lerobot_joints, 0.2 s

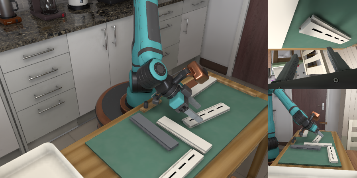R joints -7 -3 127 58 61 -112, 568 227 819, 5 76 -65, -100 7 0, 68. Camera 1279 53 1377, -83 -7 -55, -7 100 -1
{"j1.pos": -6.6, "j2.pos": -2.7, "j3.pos": 126.7, "j4.pos": 58.4, "j5.pos": 61.4, "j6.pos": -112.0, "grip.pos": 62}

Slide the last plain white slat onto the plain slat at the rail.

{"j1.pos": -5.7, "j2.pos": -4.2, "j3.pos": 128.5, "j4.pos": 61.9, "j5.pos": 53.0, "j6.pos": -106.5, "grip.pos": 62}
